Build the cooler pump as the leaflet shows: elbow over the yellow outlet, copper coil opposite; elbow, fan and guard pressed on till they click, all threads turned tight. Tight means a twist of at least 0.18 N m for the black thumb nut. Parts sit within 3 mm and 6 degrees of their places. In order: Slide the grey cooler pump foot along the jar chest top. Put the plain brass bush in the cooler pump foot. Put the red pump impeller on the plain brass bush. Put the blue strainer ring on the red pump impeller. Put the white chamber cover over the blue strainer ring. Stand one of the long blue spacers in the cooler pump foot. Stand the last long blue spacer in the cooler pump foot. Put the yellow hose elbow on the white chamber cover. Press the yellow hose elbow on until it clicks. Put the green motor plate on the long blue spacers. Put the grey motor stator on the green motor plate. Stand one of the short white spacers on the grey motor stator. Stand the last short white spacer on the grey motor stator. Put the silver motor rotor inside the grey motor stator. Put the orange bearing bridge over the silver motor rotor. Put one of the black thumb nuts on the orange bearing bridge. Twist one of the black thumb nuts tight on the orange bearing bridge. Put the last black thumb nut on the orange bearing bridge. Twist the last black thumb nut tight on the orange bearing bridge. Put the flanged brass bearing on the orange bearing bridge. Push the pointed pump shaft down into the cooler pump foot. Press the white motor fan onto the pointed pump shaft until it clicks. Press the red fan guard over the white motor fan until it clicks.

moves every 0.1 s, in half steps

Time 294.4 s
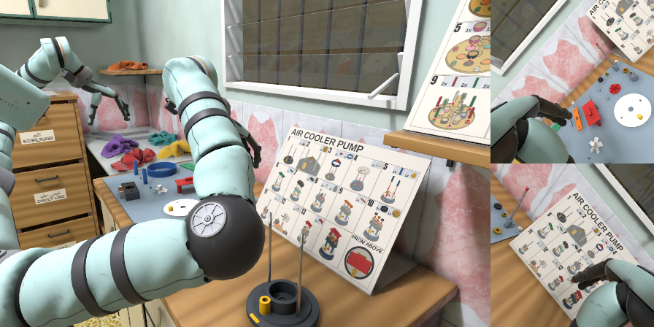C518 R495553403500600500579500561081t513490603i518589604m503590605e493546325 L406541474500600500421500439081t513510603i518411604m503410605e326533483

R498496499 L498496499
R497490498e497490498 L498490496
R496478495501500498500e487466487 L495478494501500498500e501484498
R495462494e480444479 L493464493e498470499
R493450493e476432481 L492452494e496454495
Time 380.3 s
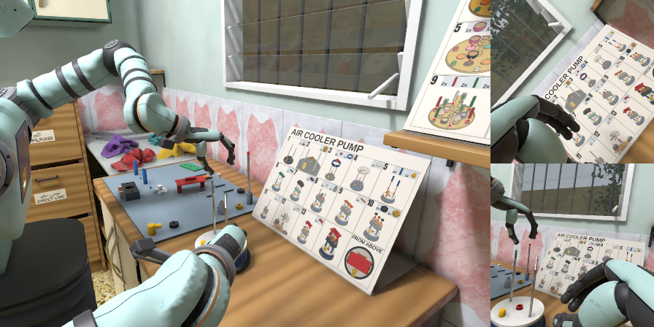C518 R489575364477566572571461559012t513527604i518552606m504552605e423566280 L486559428531594514416534458036t513486604i518438605m504437605e419500472

L442508584496472507500t500497500i500504500m500505500
L441518586497472508500t500498500
L441520586497474508500m500501500
L441520586496474507500t500493499i499505499m500502500
L440520587496474507500t500499500i500501500m500500501
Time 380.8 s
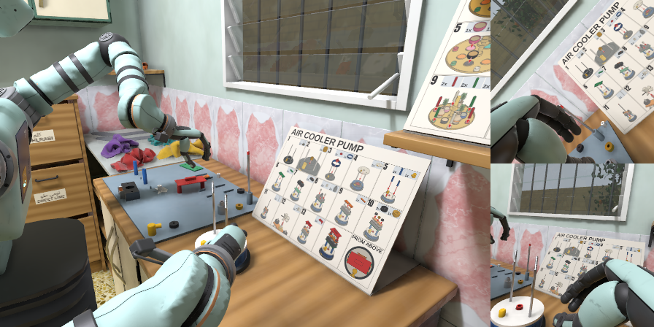C518 R489575364477566572571461559012t513527604i518552606m504552605e423566280 L470564451522596516427527438026t513480604i518442605m504440605e411494486

L440522587496474510500t500494499i500504499m500503499
L440522587496474510500t500502501i500498501m499500500
L440520584496474507500m500499500
L438520586496474507500m500499501
L438522586496476507500t500501500i500499500
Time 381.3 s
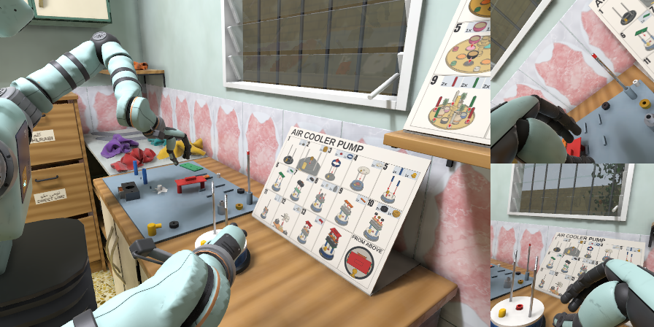C518 R489575364477566572571461559012t513527604i518552606m504552605e423566280 L453570474512598515442519421028t513481605i518441606m503440606e399493500

L437522584494476506500
L437520584493474504500
L435520586494474503500
L435522586494476503500
L434522584493476504500
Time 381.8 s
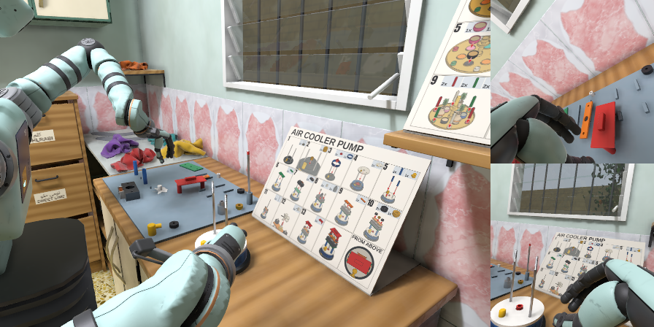C518 R489575364477566572571461559012t513527604i518552606m504552605e422566280 L438576495507599511458513410028t513481605i518440606m503440606e382496515

L433520583493476504500
L435518583494476503500
L435520583494476503500
L435520580493476504500
L435518580493476504500
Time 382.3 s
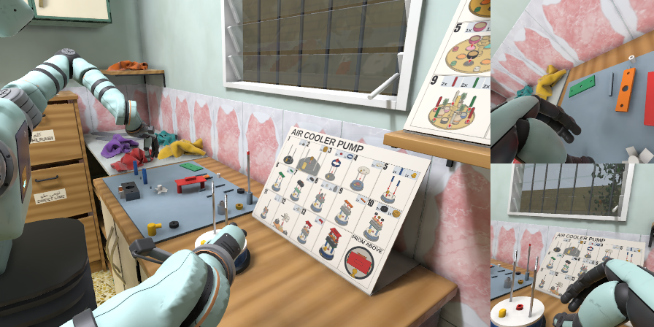C518 R489575364477566572571461559012t513527604i518552606m504552605e423566280 L419582520502600504482504402028t513481605i518440606m503440606e358503525

L435518583494476503500
L438520577494478503500
L456526555497484503500
L476530529499490501500
L490520510
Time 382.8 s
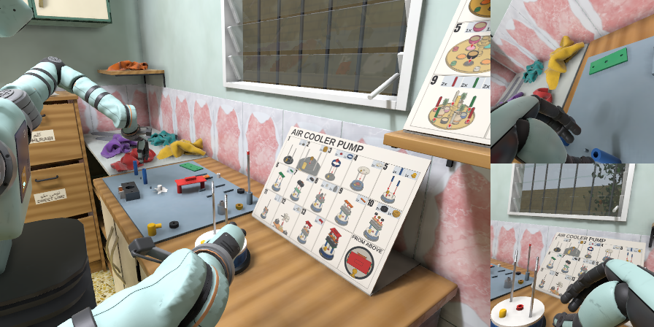C518 R489575364477566572571461559012t513527604i518552606m504552605e423566280 L407590535500600499497499400028t513481605i518440606m503440606e343509526

L496504501
hold
hold
hold
hold
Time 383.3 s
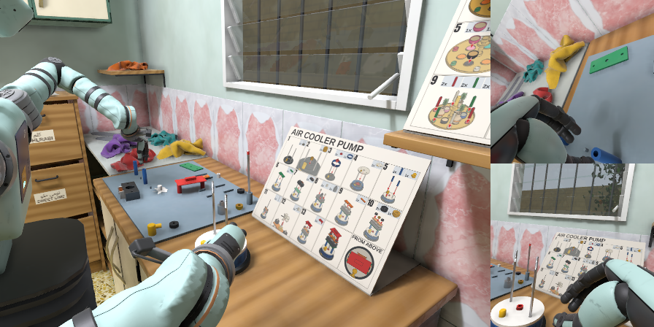C518 R489575364477566572571461559012t513527604i518552606m504552605e423566280 L407590535500600500497500400028t513481605i518440606m503440606e343510526

L501498499
hold
hold
hold
L497516500
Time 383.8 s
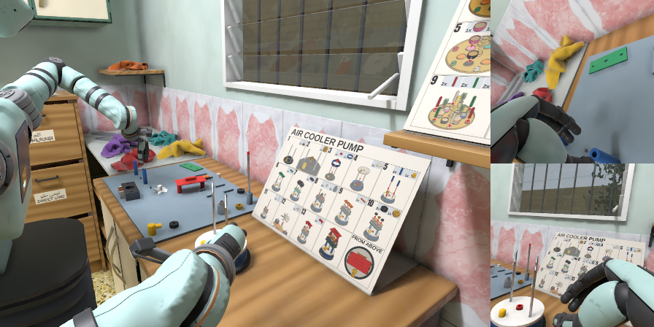C518 R489575364477566572571461559012t513527604i518552606m504552605e423566280 L408590534500600500497500400028t513481605i518440606m503440606e343510527

L497534500
L497542500
L497544500e520524509
L497542500501500499500e513526510
L497536500e515522507
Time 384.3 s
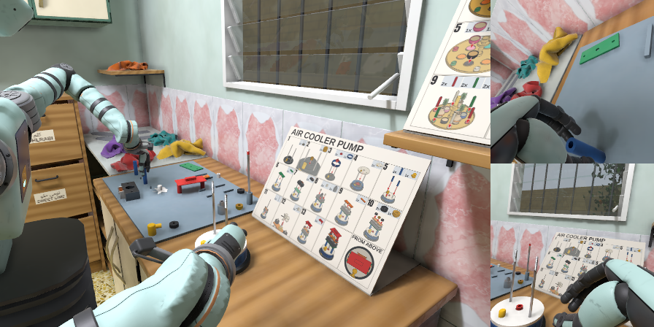C518 R489575364477566572571461559012t513527604i518552606m504552605e423566280 L407603535500600500497500400028t513481605i518440606m503440606e349514529

L497520500
hold
hold
Lt500497500i500504500m500504500
L499498499t500494500i500506500m500506500
Li500506500m500506500
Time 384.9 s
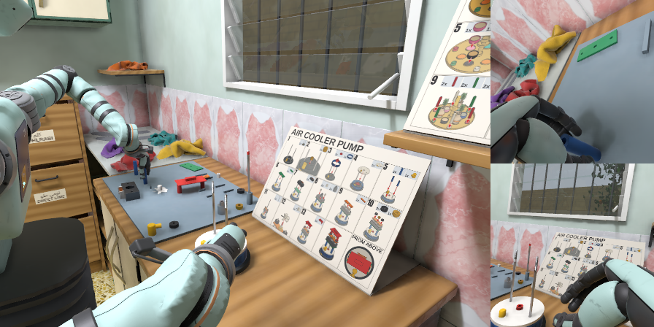C518 R489575364477566572571461559012t513527604i518552606m504552605e423566280 L407605535500600500497500400023t513479605i518443606m503443606e350516529

Lt500495500i500506500m500506500
Lt500496500i500506500m500506500
Lt500496500i500506500m500506500
Lt500495500i500507500m500507500
Lt499500500i500507500m500505499
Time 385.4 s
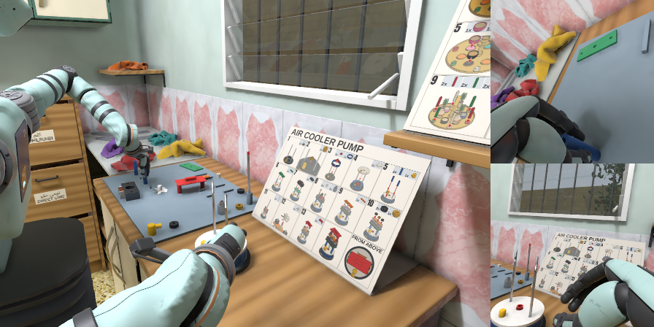C518 R489575364477566572571461559012t513527604i518552606m504552605e423566280 L407605535500600500497500400009t513473605i518451606m503452606e350516529

Lt500497499i500503499m500502499
Lt501490497i499505497m500503498
Lt501484495i499507496m500504498
Lt501486496
Lt501490497i500506497m501503498
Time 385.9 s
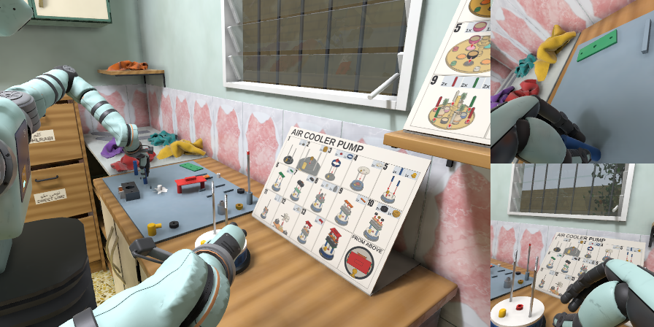C518 R489575364477566572571461559012t513527604i518552606m504552605e423566280 L407605535500600500497500400006t513472604i518453606m503453606e350516529

Lm501504498
hold
hold
L504472493
L510450482500502500500
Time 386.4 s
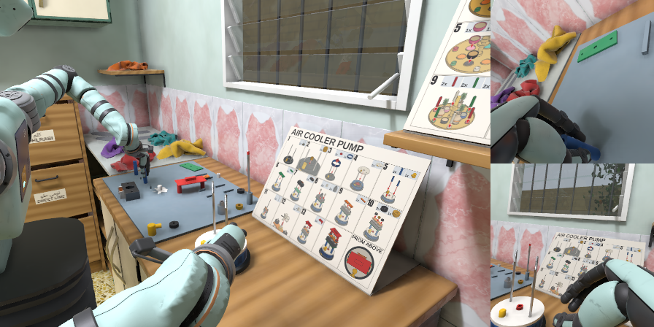C518 R489575364477566572571461559012t513527604i518552606m504552605e423566280 L408602534500600500497500400007t513472604i518453605m503452606e349515529

L527450459500510500500t501489497
L543458438500518500500t501488496i499507497
L555462427500522500500t501487496i499508497m500505498
L556466423500522500500m500506497
L557466421499522499500e569476485
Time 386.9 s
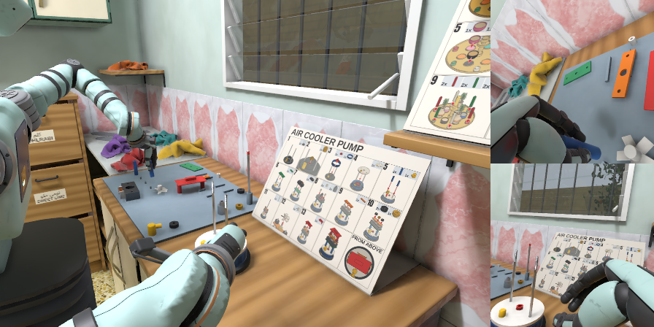C518 R489575364477566572571461559012t513527604i518552606m504552605e423566280 L420591518500600501481501402006t513472604i518453605m503452606e360511527

L557464421497522500500
L556464420499522501500
L555464421500522500500
L555466421499520499500
L555466421499520499500
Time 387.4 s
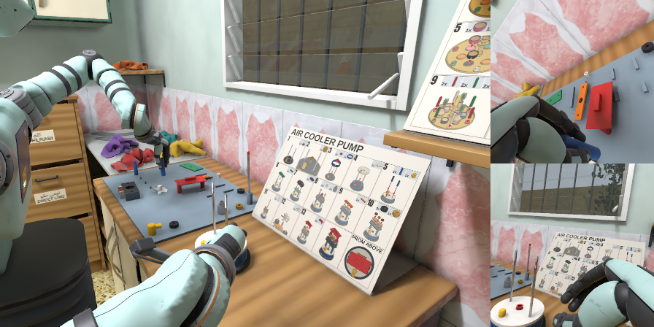C518 R489575364477566572571461559012t513527604i518552606m504552605e423566280 L436582496500600500462500408006t513472604i518453605m503453605e380504520

L555464421500522500500
L552464421500522500500
L550464420499522499500
L550464420499522499500
L550464420499522499500
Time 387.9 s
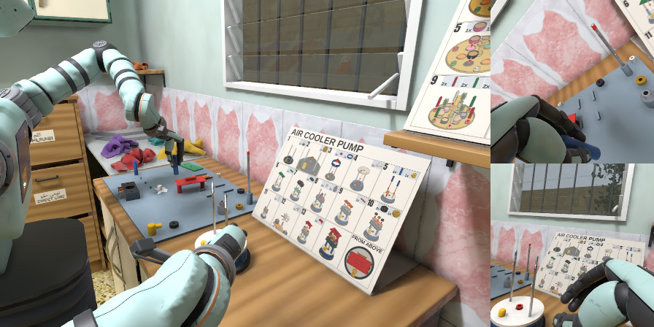C518 R489575364477566572571461559012t513527604i518552606m504552605e422566280 L452573473500600501443501418006t513472604i518453605m503453605e396498507

L549464419499522499500
L548462417499522499500
L546462418499522499500
L546464418499524499500
L546464418499524499500
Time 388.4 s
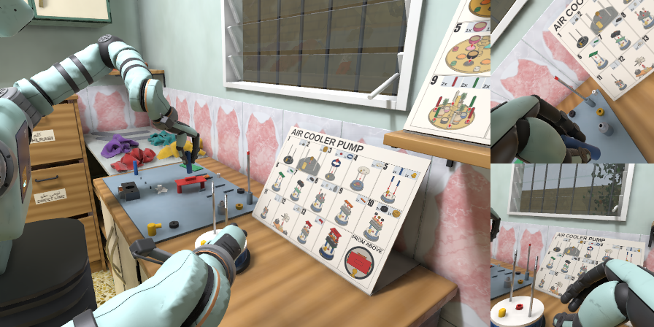C518 R489575364477566572571461559012t513527604i518552606m504552605e423566280 L466564450499600501427500432006t513472604i518453605m503453605e408495492

L543462418499522499500
L542462417499522499500e535510447
L542462417499524499500
L543462418499524499500
L545462417499522499500
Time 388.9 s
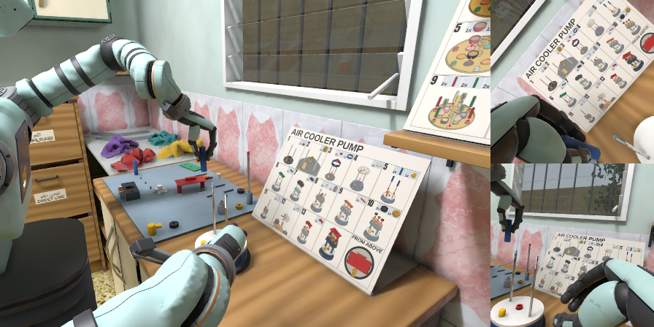C518 R489575364477566572571461559012t513527604i518552606m504552605e422566280 L478554426499600501414499449006t513472604i518453605m503453605e417497476

L542464417500522497500i499509497m501505498
L538470424499524496500
L535478435497526497500t502487495i499509496
L529500449499518499500
L522524462
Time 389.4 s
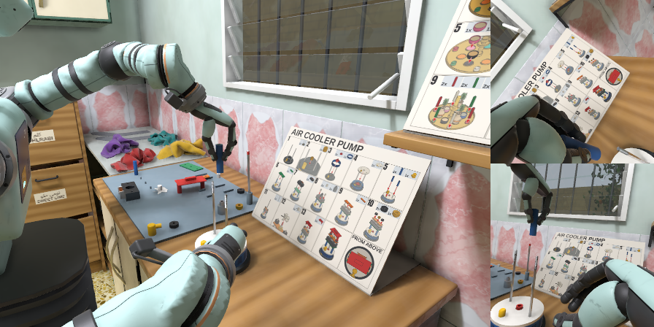C518 R489575364477566572571461559012t513527604i518552606m504552605e423566280 L489549406498600501405499468006t513472604i518454605m503453606e422502459

L512540478499502496500
L503544492
L500526500t501489497i499507498m501505498
L497506503t501491498i499506498m501504498
hold
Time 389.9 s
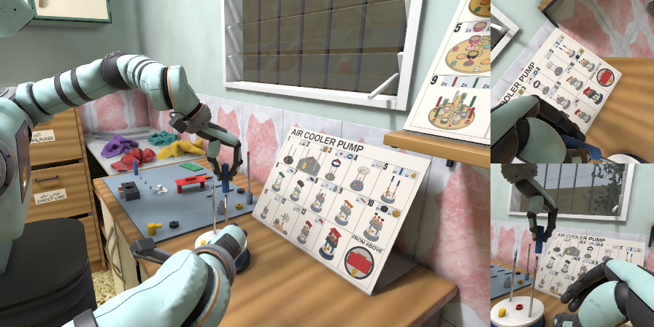C518 R489575364477566572571461559012t513527604i518552606m504552605e423566280 L491557403500600500405500469007t513472604i518453606m504452606e424507457

hold
hold
Lt502489496
hold
L496496504i499507497
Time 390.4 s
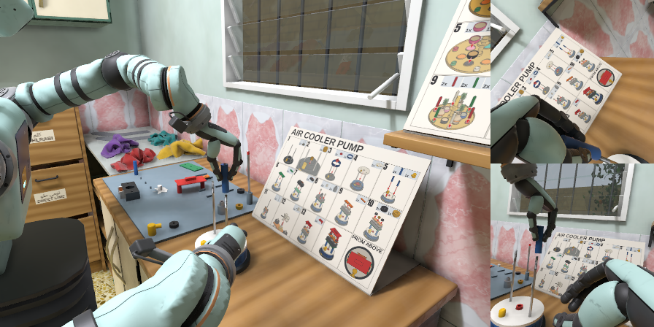C518 R489575364477566572571461559012t513527604i518552606m504552605e423566280 L491557403500600500405500469007t513472604i518453605m504452606e424507457

hold
Lt501489497
hold
hold
L499498501504500501500t500490497i500506498
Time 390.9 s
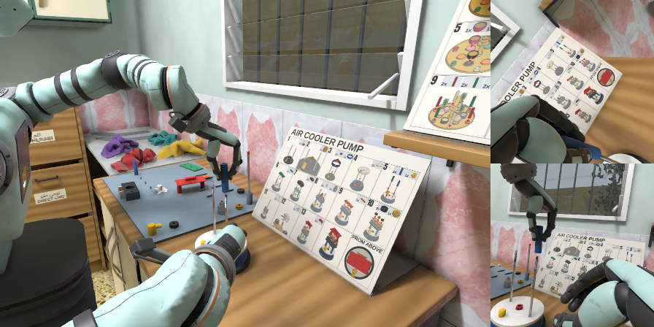C518 R489575364477566572571461559012t513527604i518552606m504552605e423566280 L491557403500600500405500469007t514472604i517453605m504452606e424507457

L499498501506500503500
L497498500507500504500
L497500500506500503500
L499504501504500501500
L497508503504500501500
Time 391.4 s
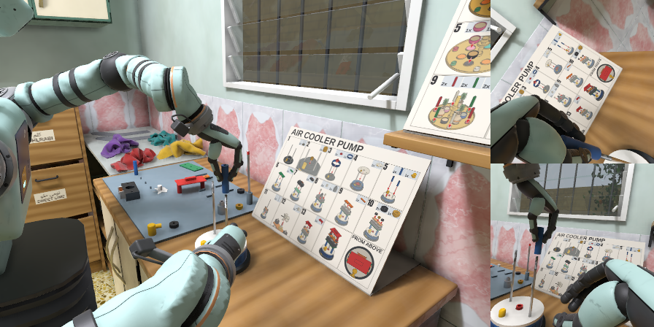C518 R489575364477566572571461559012t513527604i518552606m504552605e423566280 L491558403497600505405499469007t513472604i518453605m504452606e425508454

L497512503
L497514500
Lt501489496i499507497
L496500501
hold
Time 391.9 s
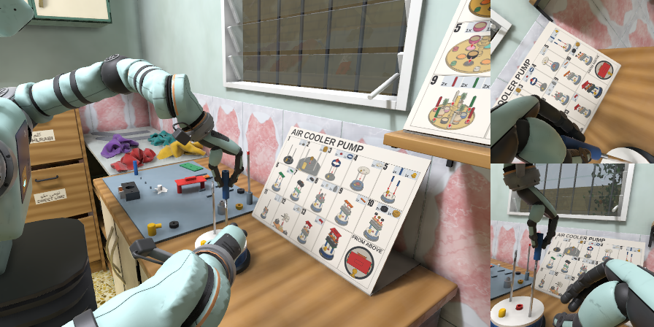C518 R489575364477566572571461559012t513527604i518552606m504552605e423566280 L491561403497600507405499469007t513472604i517453605m504452606e425509453

Lt501488497m500505498
hold
L499506501
L497516503t501488496
L496520501
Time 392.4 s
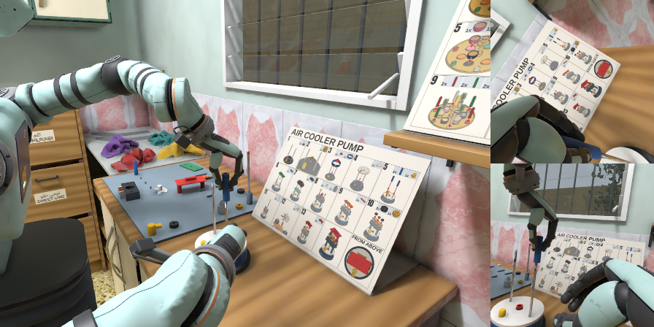C518 R489575364477566572571461559012t513527604i518552606m504552605e423566280 L491563403497600507405499469007t513472605i517453605m503452606e425510454

L496520501
L499514501
L499506501
L497500503
L494498503
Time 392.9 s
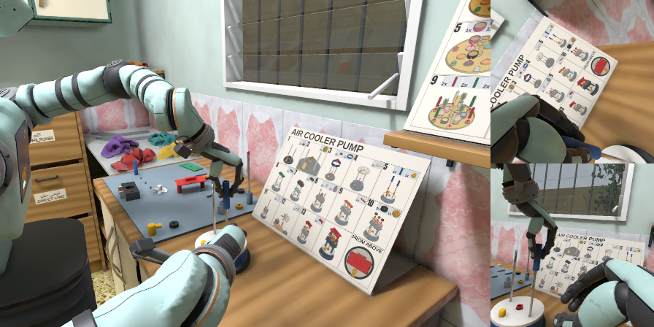C518 R489575364477566572571461559012t513527604i518552606m504552605e423566280 L491567403497600507405499469007t513472604i517453605m503452606e426512454

hold
L496500499
hold
L499498499
L499498501
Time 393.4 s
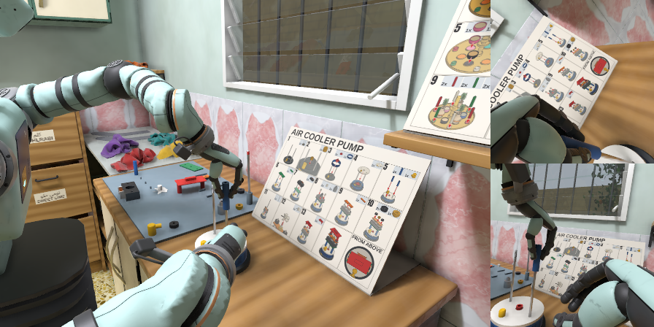C518 R489575364477566572571461559012t513527604i518552606m504552605e423566280 L491567403497600507405499469007t513472604i517453605m503452606e426512453

L499498504
L497502503
L496504501
L496502501
Lt499488496
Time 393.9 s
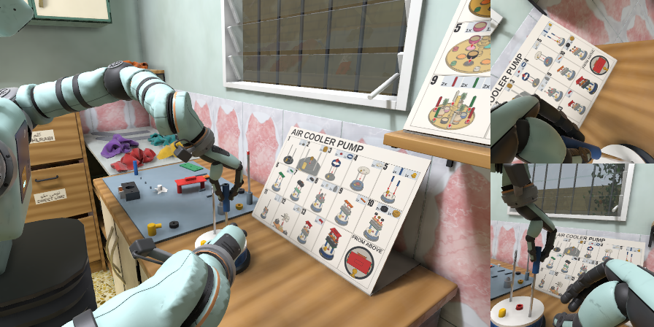C518 R489575364477566572571461559012t513527604i518552606m504552605e423566280 L491569403497600507405499469007t513472604i517453605m503452606e426513454

hold
hold
L496506501493500496500
L496516504486500494500
L496522507480500494500t501488496i500508497m500506497
